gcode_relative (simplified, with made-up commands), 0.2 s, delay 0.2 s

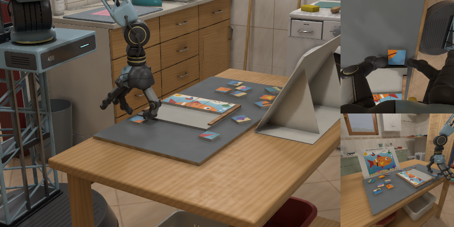R 532 -82 35, -4 1 -100, -98 17 4, 47, tips 0 -36 158, 30 125 157, 0 34 160, -30 124 157. Camera 1407 -1544 667, -43 83 -35, 89 45 -3

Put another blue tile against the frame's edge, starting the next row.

G91 G1 X-0.4 Y-0.5 Z-0.6 A0.1 B0.0 C0.2 S47.2
